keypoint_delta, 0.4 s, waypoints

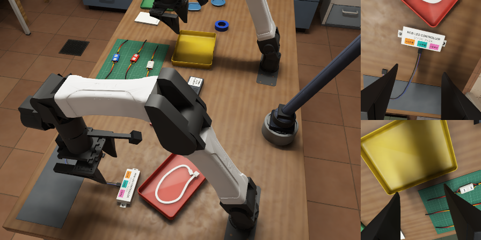R 1 628 953, 4 100 -4, -35 -2 -94, 75. L -181 648 377, 6 100 -3, -19 -2 -98, 75. Camera 745, 0 78 63, 100 1 0

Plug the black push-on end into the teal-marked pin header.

done
